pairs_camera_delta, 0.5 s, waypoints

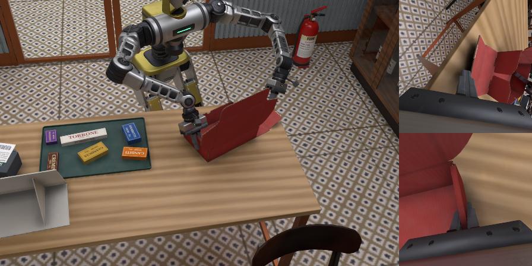R -4 54 1828, 23 90 38, -81 39 -44, 9. L 327 -124 2028, -30 95 13, -63 -9 -77, 0. Base. Camera 1377, 5 -70 -71

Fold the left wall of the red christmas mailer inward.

R: position x=-1 y=+8 z=+9 rotation rx=-0.3 ry=+0.2 rz=-0.2 grip=-9 | L: position x=-29 y=-3 z=-37 rotation rx=-5.2 ry=-7.8 rz=+14.1 | base forward=+0 left=+0 turn_left=+0.0
